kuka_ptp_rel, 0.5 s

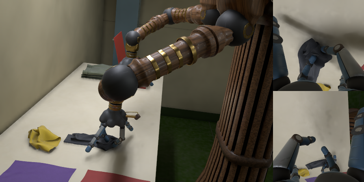R joints 68 84 -113 131 70 -77 -50, 481 -289 178, 0 1 -100, -44 90 1, 35, tips 0 -27 179, 143 0 160, 0 27 179, -143 0 161. L joints 37 70 -121 113 55 -69 54, 507 73 24, 5 -4 -100, -83 55 -6, 29, tips 0 25 179, 146 0 158, 0 -24 177, -146 0 157. Torso joints 453. Base. Camera 330 1268 739, 6 -94 -35, -99 -10 9

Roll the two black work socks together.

R: GRIP(35.3)
L: PTP_REL {A1 -0.66, A2 -0.12, A3 0.61, A4 -0.96, A5 0.52, A6 -0.02, A7 -0.50}
L: GRIP(16.1)
L: SET_thumb({thumb_x 0.0, thumb_y -6.6, thumb_z 0.0})
L: SET_middle({middle_x 0.0, middle_y 5.5, middle_z -0.6})
